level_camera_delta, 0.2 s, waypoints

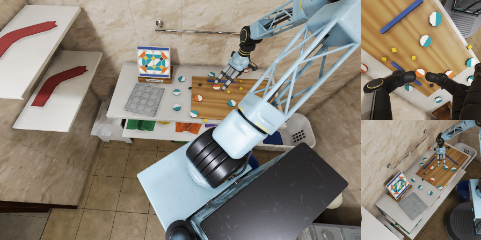R 321 770 714, -4 100 -4, -78 -5 -63, 20, tips 0 -23 158, 30 125 157, 0 20 160, -30 125 157. Camera 946, 0 88 48, 100 0 0

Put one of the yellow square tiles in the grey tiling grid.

R500522500500500500501t500500500i500501500m500500500r500501500
